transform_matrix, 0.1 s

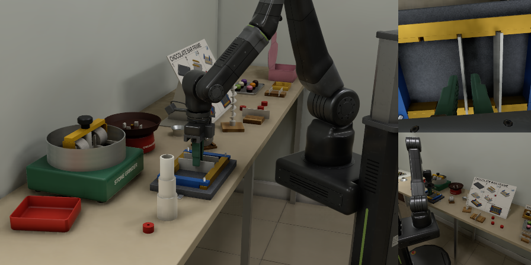R 196 415 54, 0 0 -100, 55 -83 0, 16. Base. Camera -958 1314 639, 75 -58 -32, -61 -79 1
matrix: 0.833 0.554 0.000 0.196 0.554 -0.833 -0.001 0.415 -0.001 0.001 -1.000 0.054; gripper: 0.016
base: 0.000 0.000 0.000

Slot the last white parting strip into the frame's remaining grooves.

matrix: 0.832 0.554 0.000 0.198 0.554 -0.832 0.000 0.404 0.000 0.000 -1.000 0.086
